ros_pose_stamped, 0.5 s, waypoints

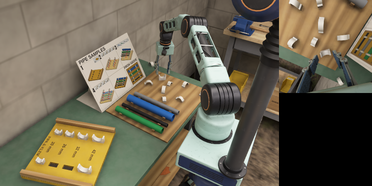R 466 -505 75, 0 0 -100, 79 61 0, 58. Base. Camera -70 749 943, 38 -69 -61, -87 -50 2
pose: {position: {x: 0.4659, y: -0.5053, z: 0.0751}, orientation: {x: -0.442, y: -0.897, z: 0.000, w: 0.001}}
gripper: {position: 0.0584}
base: {forward: 0.0000, left: 0.0000, turn_left: 0.000}

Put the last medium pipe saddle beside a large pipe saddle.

pose: {position: {x: 0.4665, y: -0.5055, z: 0.0414}, orientation: {x: -0.443, y: -0.897, z: 0.001, w: 0.001}}
